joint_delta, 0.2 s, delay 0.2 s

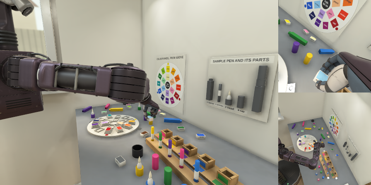R joints 80 68 -92 109 50 -55 74, 527 -270 82, 5 18 -98, 96 -27 0, 19, tips 13 23 104, 19 55 105, 6 54 106, -8 33 49, -18 34 44. Torso joints 620. Base. Camera -32 -690 349, 74 65 -19, 66 -75 -1

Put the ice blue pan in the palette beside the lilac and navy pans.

R492420497622432420599485t501515495i499493498m499491496r500501499l500500500 B500500500
